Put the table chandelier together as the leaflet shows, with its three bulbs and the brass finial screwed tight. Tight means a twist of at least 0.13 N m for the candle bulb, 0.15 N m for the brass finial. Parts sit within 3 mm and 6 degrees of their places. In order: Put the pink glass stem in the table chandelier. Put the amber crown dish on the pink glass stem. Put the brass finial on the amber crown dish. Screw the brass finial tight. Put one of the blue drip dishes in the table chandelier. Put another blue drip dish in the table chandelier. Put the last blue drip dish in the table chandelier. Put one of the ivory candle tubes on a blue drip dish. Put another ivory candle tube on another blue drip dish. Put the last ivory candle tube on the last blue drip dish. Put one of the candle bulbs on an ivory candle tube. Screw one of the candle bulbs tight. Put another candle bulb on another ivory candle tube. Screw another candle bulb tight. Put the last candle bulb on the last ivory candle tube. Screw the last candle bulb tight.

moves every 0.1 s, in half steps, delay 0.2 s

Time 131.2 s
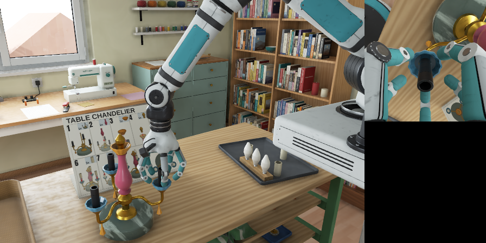C519 R482613449499600499477500597062t500461646i538488646m523532646r477532646l462488646e550474439

R546424553502500499500t500506498i491503497m495493497r505493497l508502497
R558446567502498499500t500502500i499500500m499499500r501499500l501500500
R566474576t500504501i497501501m498498501r502497501l503501501
R570496581i499501502m500499502
R569514584t500501500i499500500m500500501r500499500l500500501
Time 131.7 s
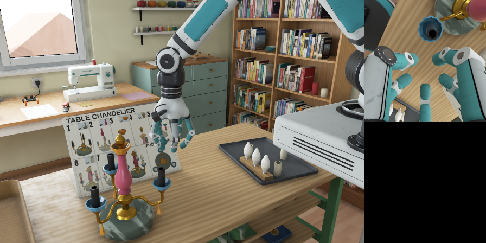C519 R491593460499600500477500597042t500471645i528491645m517524645r483523645l472491645e565461441

R568522582t500508497i490503496m494491496r506491496l510503496
R570526581t500501500i499500500m499499500r500499500l502501500
R570524581500498500500t500499501r499501501
R570526581l497499502
R570526581r499502501
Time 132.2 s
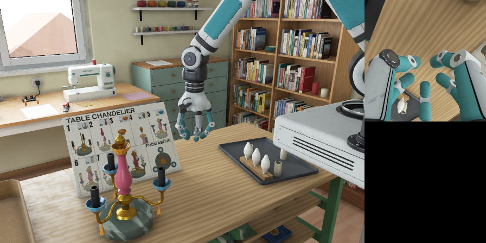C519 R509596482499600500477500597032t500476645i523492645m514520645r486519645l476492645e572459450

R568526579t500499500
R568524579
R570526581502498499500
R570526581
R570526581
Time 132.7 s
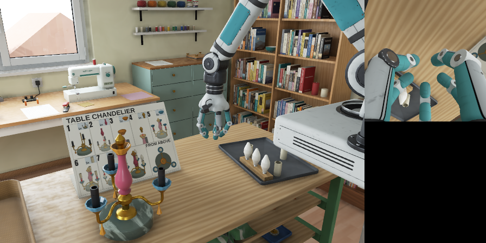C519 R527604504499600499475501597039t500472647i527491647m516523647r484522647l474492647e575461462

R568524579
R568526579
R568526579
R568526582503498501500
R568526582
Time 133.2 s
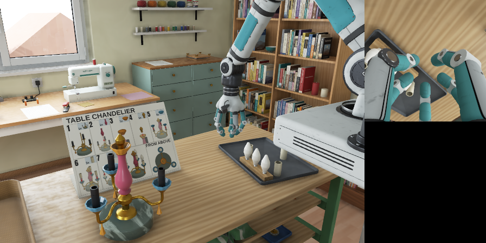C519 R545611526499600499475501597040t500472647i527491647m516523647r484522647l474491647e580467476

R568528579
R567532578
R566540576
R561548572502498499500
R549554558
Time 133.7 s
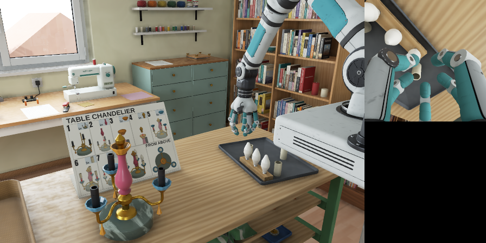C519 R562619548499600499474500596040t500472647i527491647m516523647r484522647l474491647e588476490

R535554541
R522548521
R510536508
R503518501
hold
